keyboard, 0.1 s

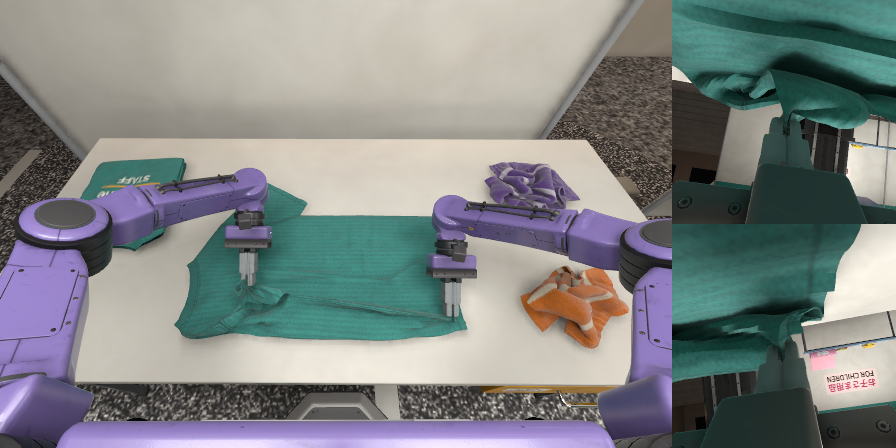R 255 640 223, -1 57 -82, 100 0 -1, 5. L -200 615 284, -2 57 -82, 100 0 -2, 4. Base. Head 0 54. Camera 1474, 0 81 58, 100 0 0

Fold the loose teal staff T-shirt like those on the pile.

R> a1 r4 s5 L> r10 s9 x4
